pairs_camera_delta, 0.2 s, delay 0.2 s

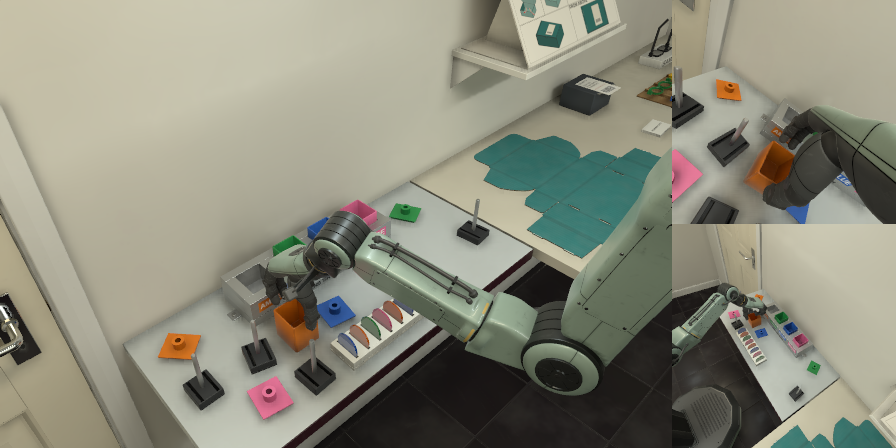R -77 157 1039, 4 78 62, -65 -45 61, 74, tips 20 9 149, 31 103 150, 8 103 150, -13 48 80. Base. Camera 843, -4 -79 -62

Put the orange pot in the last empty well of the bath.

position x=+0 y=+11 z=+7 rotation rx=-0.1 ry=-0.1 rz=+0.2 grip=+1 thumb thumb_x=+0 thumb_y=+0 thumb_z=+0 index index_x=+0 index_y=+0 index_z=+0 middle middle_x=+0 middle_y=+0 middle_z=+0 ring ring_x=+0 ring_y=+0 ring_z=+0 | base forward=+0 left=+0 turn_left=+0.0
